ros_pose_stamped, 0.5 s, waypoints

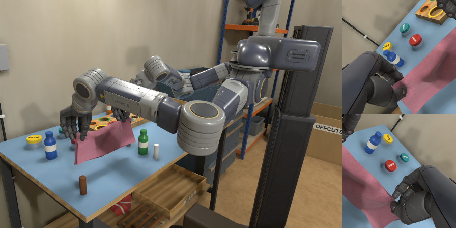R 504 184 171, 7 -3 -100, 99 -14 8, 0, tips 18 37 122, 21 56 124, 4 46 125, -12 47 121, -28 88 110. L 570 344 156, 7 -3 -100, -81 58 -8, 0, tips 16 -39 123, 21 -53 125, 4 -52 125, -12 -47 122, -27 -49 110. Base. Camera 138 969 501, 21 -92 -33, -97 -24 7
right_pose: {position: {x: 0.5044, y: 0.1837, z: 0.1705}, orientation: {x: 0.755, y: 0.655, z: 0.016, w: 0.036}}
right_gripper: {position: 0.0000}
right_thumb: {thumb_x: 0.0175, thumb_y: 0.0375, thumb_z: 0.1220}
right_index: {index_x: 0.0206, index_y: 0.0562, index_z: 0.1237}
right_middle: {middle_x: 0.0040, middle_y: 0.0462, middle_z: 0.1254}
right_ring: {ring_x: -0.0121, ring_y: 0.0470, ring_z: 0.1213}
right_little: {little_x: -0.0278, little_y: 0.0883, little_z: 0.1095}
left_pose: {position: {x: 0.5705, y: 0.3445, z: 0.1559}, orientation: {x: -0.455, y: 0.890, z: -0.029, w: 0.027}}
left_gripper: {position: 0.0000}
left_thumb: {thumb_x: 0.0162, thumb_y: -0.0394, thumb_z: 0.1231}
left_index: {index_x: 0.0205, index_y: -0.0535, index_z: 0.1253}
left_middle: {middle_x: 0.0042, middle_y: -0.0522, middle_z: 0.1250}
left_ring: {ring_x: -0.0124, ring_y: -0.0470, ring_z: 0.1220}
left_little: {little_x: -0.0272, little_y: -0.0491, little_z: 0.1097}
base: {forward: 0.0000, left: 0.0000, turn_left: 0.000}

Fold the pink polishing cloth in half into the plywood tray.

right_pose: {position: {x: 0.5146, y: 0.1742, z: 0.2081}, orientation: {x: 0.754, y: 0.654, z: 0.031, w: 0.061}}
right_thumb: {thumb_x: 0.0168, thumb_y: 0.0440, thumb_z: 0.1197}
right_index: {index_x: 0.0205, index_y: 0.0547, index_z: 0.1225}
right_middle: {middle_x: 0.0044, middle_y: 0.0425, middle_z: 0.1235}
right_little: {little_x: -0.0277, little_y: 0.0895, little_z: 0.1094}
left_pose: {position: {x: 0.5799, y: 0.3342, z: 0.1934}, orientation: {x: -0.454, y: 0.888, z: -0.055, w: 0.047}}
left_thumb: {thumb_x: 0.0165, thumb_y: -0.0529, thumb_z: 0.1181}
left_index: {index_x: 0.0201, index_y: -0.0442, index_z: 0.1220}
left_middle: {middle_x: 0.0044, middle_y: -0.0480, middle_z: 0.1230}
left_ring: {ring_x: -0.0124, ring_y: -0.0470, ring_z: 0.1221}
left_little: {little_x: -0.0271, little_y: -0.0491, little_z: 0.1097}
base: {forward: 0.0000, left: -0.0001, turn_left: 0.000}
